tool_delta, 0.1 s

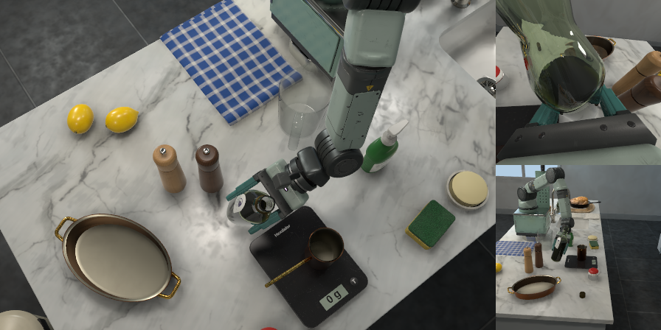R 1 909 283, -76 55 -34, -56 -30 77, 68. Camera 1037, 1 92 39, 100 -1 0

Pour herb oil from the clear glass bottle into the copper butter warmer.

R497498500500505481490
